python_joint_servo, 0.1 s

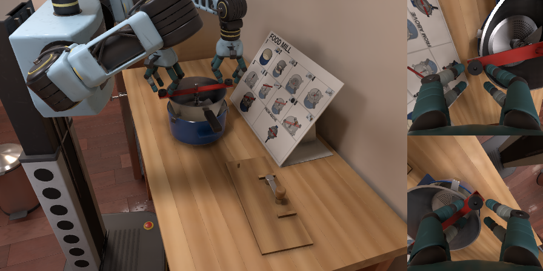R joints 120 8 -101 118 -67 71 130, 278 44 183, 1 0 -100, -89 45 -1, 36, tips 18 -26 131, 19 26 131, -19 24 131, -19 -24 130. L joints 96 31 -90 94 -84 92 -120, 484 94 181, 0 0 -100, -100 4 0, 35, tips 18 25 131, 19 -26 131, -19 -24 131, -19 24 130. Torso joints 731. Base. Camera 319 -849 680, 7 79 -61, 100 -9 0
right.servo_j([2.092, 0.137, -1.770, 2.054, -1.161, 1.246, 2.263])
right.gripper.move(0.036)
right.move_thumb(0.018, -0.026, 0.131)
right.move_index(0.019, 0.026, 0.131)
right.move_middle(-0.019, 0.024, 0.131)
right.move_ring(-0.019, -0.024, 0.130)
left.servo_j([1.684, 0.537, -1.579, 1.634, -1.469, 1.611, -2.086])
left.gripper.move(0.035)
left.move_thumb(0.018, 0.025, 0.131)
left.move_index(0.019, -0.026, 0.131)
left.move_middle(-0.019, -0.024, 0.131)
left.move_ring(-0.019, 0.024, 0.130)
torso.move(0.731)
base.move(0.000, 0.000, 0.000)

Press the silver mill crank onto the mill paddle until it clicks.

right.servo_j([2.103, 0.151, -1.752, 2.050, -1.140, 1.267, 2.251])
right.gripper.move(0.035)
right.move_middle(-0.019, 0.025, 0.131)
right.move_ring(-0.019, -0.025, 0.131)
left.servo_j([1.697, 0.539, -1.569, 1.632, -1.457, 1.627, -2.087])
left.gripper.move(0.034)
left.move_index(0.019, -0.025, 0.131)
left.move_middle(-0.019, -0.025, 0.131)
left.move_ring(-0.019, 0.025, 0.131)
